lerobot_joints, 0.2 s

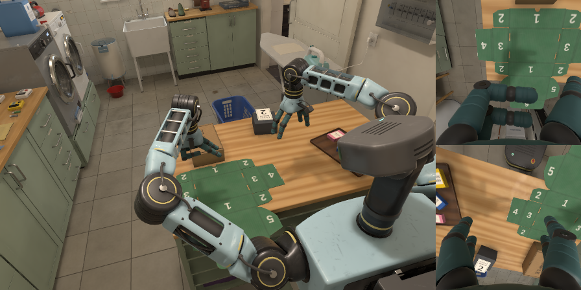R joints 130 1 -125 49 -40 96 112, 542 -49 1164, 0 -1 -100, -27 96 -1, 112, tips 19 -66 131, 19 66 131, -19 66 131, -19 -66 131. L joints 141 51 -126 86 -66 94 -63, 505 332 1146, 10 4 -99, 1 -100 -4, 54, tips 19 92 115, 19 21 85, -19 21 85, -19 93 115. Torso joints 684. Base. Camera -218 365 1756, 78 -14 -62, -23 -97 -8
{"right_j1.pos": 130.2, "right_j2.pos": 0.8, "right_j3.pos": -125.1, "right_j4.pos": 49.4, "right_j5.pos": -40.0, "right_j6.pos": 95.6, "right_j7.pos": 112.2, "right_grip.pos": 100, "right_thumb_x.pos": 18.6, "right_thumb_y.pos": -65.9, "right_thumb_z.pos": 131.1, "right_index_x.pos": 18.6, "right_index_y.pos": 65.7, "right_index_z.pos": 131.2, "right_middle_x.pos": -18.6, "right_middle_y.pos": 65.7, "right_middle_z.pos": 131.2, "right_ring_x.pos": -18.6, "right_ring_y.pos": -65.7, "right_ring_z.pos": 131.2, "left_j1.pos": 140.9, "left_j2.pos": 51.1, "left_j3.pos": -126.4, "left_j4.pos": 85.5, "left_j5.pos": -65.7, "left_j6.pos": 94.5, "left_j7.pos": -63.3, "left_grip.pos": 49, "left_thumb_x.pos": 18.6, "left_thumb_y.pos": 92.1, "left_thumb_z.pos": 115.2, "left_index_x.pos": 18.6, "left_index_y.pos": 21.5, "left_index_z.pos": 85.2, "left_middle_x.pos": -18.6, "left_middle_y.pos": 21.5, "left_middle_z.pos": 85.2, "left_ring_x.pos": -18.6, "left_ring_y.pos": 92.9, "left_ring_z.pos": 114.6, "t1.pos": 683.5, "forward.pos": 0.0, "left.pos": 0.0, "turn_left.pos": 0.0}

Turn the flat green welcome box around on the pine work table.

{"right_j1.pos": 128.0, "right_j2.pos": 0.7, "right_j3.pos": -122.2, "right_j4.pos": 61.6, "right_j5.pos": -42.4, "right_j6.pos": 85.9, "right_j7.pos": 106.0, "right_grip.pos": 100, "right_thumb_x.pos": 18.6, "right_thumb_y.pos": -65.8, "right_thumb_z.pos": 131.2, "right_index_x.pos": 18.6, "right_index_y.pos": 65.7, "right_index_z.pos": 131.2, "right_middle_x.pos": -18.6, "right_middle_y.pos": 65.7, "right_middle_z.pos": 131.2, "right_ring_x.pos": -18.6, "right_ring_y.pos": -65.7, "right_ring_z.pos": 131.2, "left_j1.pos": 136.3, "left_j2.pos": 47.6, "left_j3.pos": -125.7, "left_j4.pos": 85.0, "left_j5.pos": -70.7, "left_j6.pos": 85.6, "left_j7.pos": -60.0, "left_grip.pos": 48, "left_thumb_x.pos": 18.6, "left_thumb_y.pos": 91.6, "left_thumb_z.pos": 114.6, "left_index_x.pos": 18.6, "left_index_y.pos": 21.6, "left_index_z.pos": 85.3, "left_middle_x.pos": -18.6, "left_middle_y.pos": 21.6, "left_middle_z.pos": 85.3, "left_ring_x.pos": -18.6, "left_ring_y.pos": 93.2, "left_ring_z.pos": 114.3, "t1.pos": 683.6, "forward.pos": 0.0, "left.pos": 0.1, "turn_left.pos": 0.0}
